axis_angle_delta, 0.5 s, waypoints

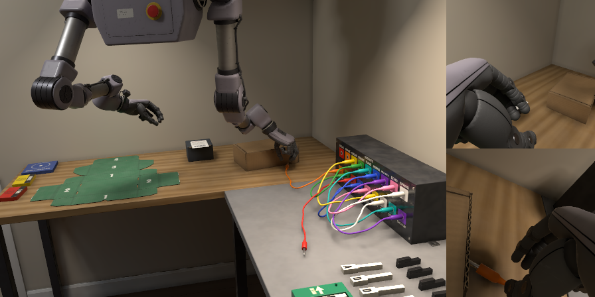R 414 -355 57, 8 -2 -100, 2 -100 2, 22, tips 15 28 124, 22 65 125, 5 65 125, -11 40 66, -27 37 60. L 258 131 253, 11 -66 -75, -97 8 -21, 22, tips 15 -28 124, 22 -65 125, 5 -66 125, -11 -40 66, -27 -38 59. Base. Camera -1179 -528 596, 92 26 -29, 25 -97 -6

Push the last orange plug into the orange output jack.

right position: 0.7 -0.1 -1.4; rotation: -0.16 -0.69 -0.71 0.5; thumb: 0.0 0.0 0.0; index: 0.0 0.0 0.1; middle: 0.0 -0.1 0.0; ring: 0.0 0.0 0.0; little: -0.1 0.0 0.0
left gripper: 2.2; thumb: 0.0 0.0 0.1; index: 0.0 0.0 0.0; middle: 0.0 -0.1 -0.1; ring: 0.0 0.0 0.0; little: 0.0 0.0 0.0
base: 0.0 0.0 0.0
